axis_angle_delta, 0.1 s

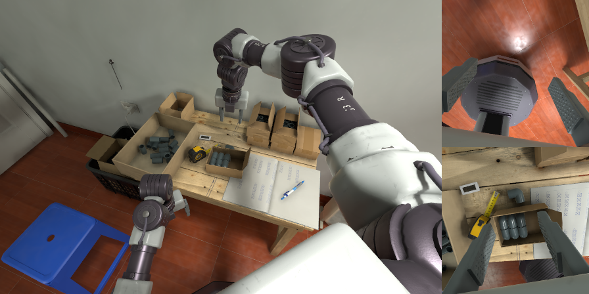R 648 -342 806, 11 -8 -99, -60 -80 0, 60. L 446 -4 640, 0 0 -100, 0 -100 0, 104. Camera 125 -36 1356, 58 -29 -76, -45 -90 0

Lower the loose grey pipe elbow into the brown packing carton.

right position: 0.0 0.0 -2.2
left position: 0.0 0.0 -2.1; rotation: -0.54 -0.54 -0.65 0.1
